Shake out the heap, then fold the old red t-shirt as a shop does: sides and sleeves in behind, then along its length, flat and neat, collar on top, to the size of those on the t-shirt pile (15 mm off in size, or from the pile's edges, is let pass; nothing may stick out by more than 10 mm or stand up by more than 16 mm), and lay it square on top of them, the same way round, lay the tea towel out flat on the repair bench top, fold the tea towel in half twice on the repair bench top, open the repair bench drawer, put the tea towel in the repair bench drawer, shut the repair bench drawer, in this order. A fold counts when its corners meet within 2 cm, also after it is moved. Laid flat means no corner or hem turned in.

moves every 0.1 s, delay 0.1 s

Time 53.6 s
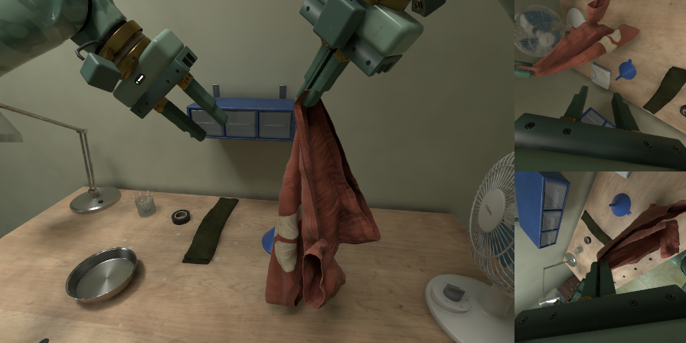C527 R514513331466582545557556440003e581519287 L481526338564574521424559528041e392522293 E508527

R501496499498504502500 L497499499502502499500
R500498499
hold
hold
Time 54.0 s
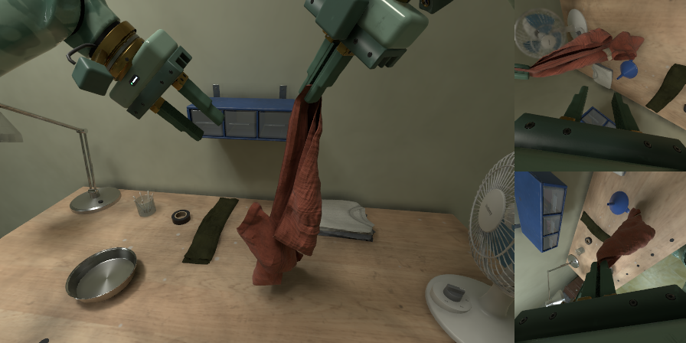C527 R514512331466583545552556436003e581518287 L480526338566572521425559531041e391523292 E508527

L500499500
hold
R502497499499502502500 L497499499501501499500
R504495498498505504500 L493498499502502499503
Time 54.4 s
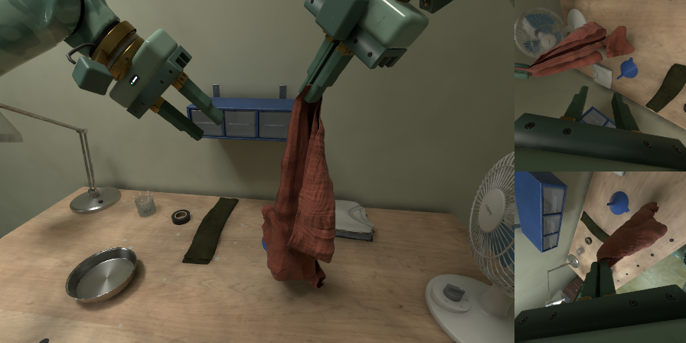C527 R514512331466583545552556436003e581518287 L480526338566572521425559531041e391523292 E508527

R505493497498506505500 L490498499502503498500
R504492497498506505500e505495496 L489498498502504498500
R504491498497506504500 L489498498503503498500
R505491498497506504500 L490497498503503498500
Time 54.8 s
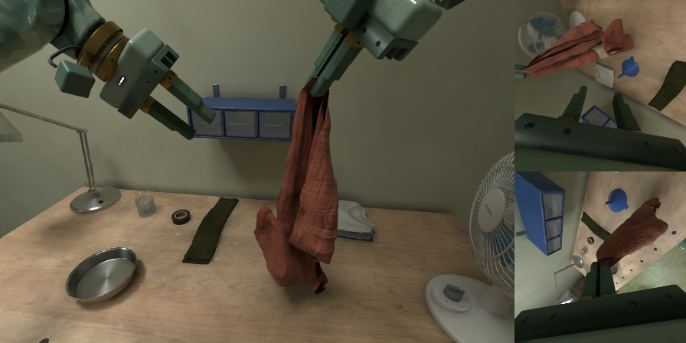C527 R516509330464582545543557430003e582517286 L476525337569570520428560536044e388525291 E508527

R504492497497506504500 L491498498503504499500
R504493498497506504500 L492499498503504499500
R504494498497506504500 L494500497506505499500
R504494498497505503500 L495501497509507499503
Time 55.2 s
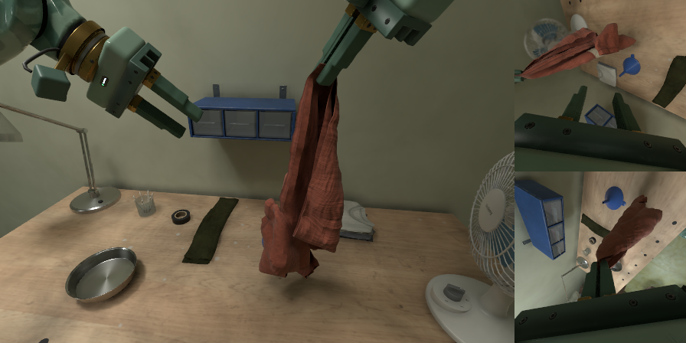C527 R518506329463582544533556424003e583515285 L472524337571567520432559543044e385528289 E508527

R503494497497505503500 L495503497510508499500
R503495497498505503500 L495505497511509499500
R503495498498505503500 L496507496511509499500
R503495497497505503500 L496509496511509500500
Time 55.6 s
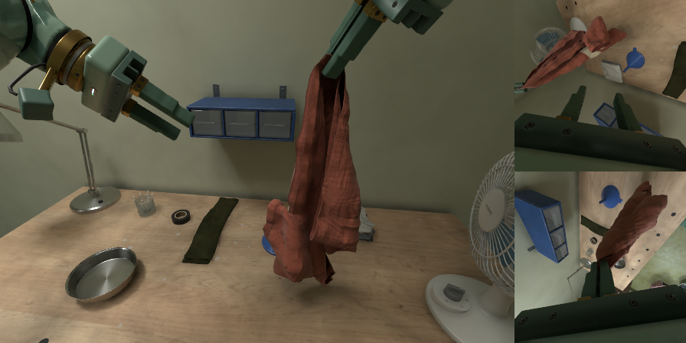C527 R519503329463582543524554419003e583514284 L470526336575563521439553559047e381532287 E508527

R503495497497505503500 L496511495511509500500
R503495497498505503500 L495514495510508499500
R503495497498504503500 L496516495510508499500
R503495497497504503500e503495496 L496517495511509499500
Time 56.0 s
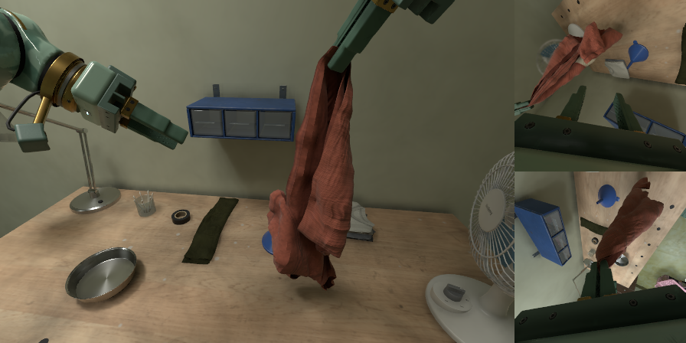C527 R521502328462582543515551416003e583513284 L468531334578559521448542574047e377538283 E508527

R503495498497505503500e503493495 L496518494511509499500
R503496498498505503500e504495496 L496520494511509499500
R503496497498505503500 L497522494510508500500
R503496497498505503500 L497523493510508500500
